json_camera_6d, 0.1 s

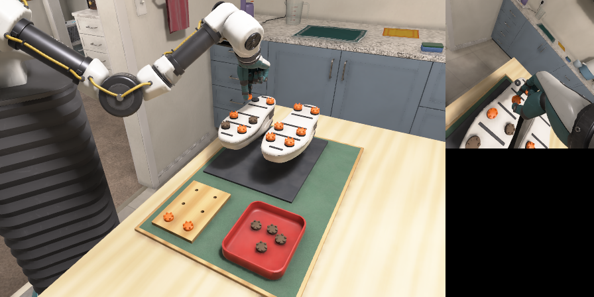R 72 -158 924, 3 83 56, 31 -54 78, 9, tips 16 30 124, 16 64 125, 6 45 63, -10 43 56, -22 42 51. Base. Camera 1445, -4 -83 -56
{"arm": {"position": [0.072, -0.158, 0.924], "rotation": [-0.949, -0.152, 0.276, 0.313, -0.538, 0.782], "gripper": 0.009, "thumb": [0.016, 0.030, 0.124], "index": [0.016, 0.064, 0.125], "middle": [0.006, 0.045, 0.063], "ring": [-0.010, 0.043, 0.056], "little": [-0.022, 0.042, 0.051]}, "base": [0.000, 0.000, 0.000]}

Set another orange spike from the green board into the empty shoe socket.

{"arm": {"position": [0.091, -0.185, 0.962], "rotation": [-0.993, -0.031, 0.112, 0.110, -0.562, 0.820], "gripper": 0.000, "thumb": [0.017, 0.042, 0.121], "index": [0.016, 0.052, 0.122], "middle": [0.006, 0.045, 0.063], "ring": [-0.010, 0.043, 0.056], "little": [-0.021, 0.041, 0.052]}, "base": [0.000, 0.000, 0.000]}
